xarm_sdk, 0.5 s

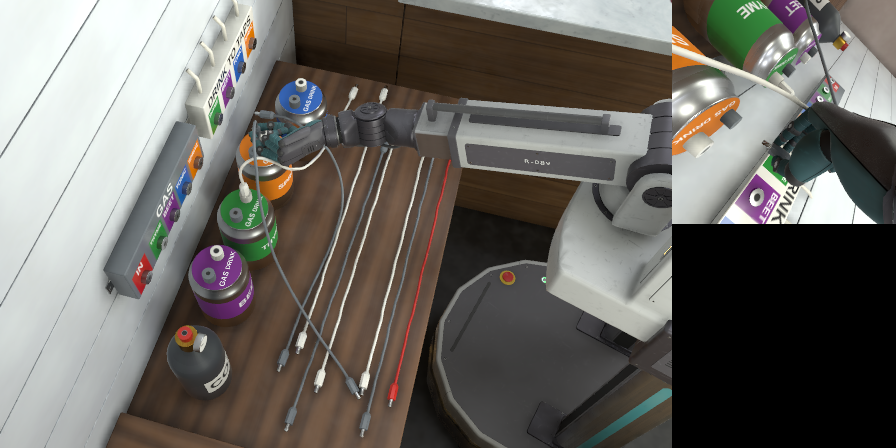R 743 225 1029, 100 3 -4, -3 99 -15, 11, tips 14 33 122, 23 61 122, 5 59 123, -8 29 64, -17 31 56. Base. Camera 168 864 2155, 26 -42 -87, -85 -53 0
arm.set_servo_cartesian([743.4, 225.2, 1028.8, -104.3, 81.2, -102.4])
arm.set_gripper_position(104)
arm.move_thumb(14.3, 33.4, 121.5)
arm.move_index(23.4, 60.6, 122.5)
arm.move_middle(5.4, 58.9, 122.9)
arm.move_ring(-8.0, 28.9, 64.2)
arm.move_little(-17.1, 31.3, 56.4)
base.move(0.0, 0.0, 0.0)

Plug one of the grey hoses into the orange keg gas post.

arm.set_servo_cartesian([744.6, 228.0, 1028.1, -108.4, 82.3, -107.0])
arm.set_gripper_position(0)
arm.move_thumb(17.3, 56.4, 112.5)
arm.move_index(21.4, 49.6, 119.5)
arm.move_middle(5.4, 45.9, 117.9)
arm.move_ring(-8.1, 29.4, 62.8)
arm.move_little(-16.7, 31.4, 57.1)
base.move(0.2, 0.0, 0.0)
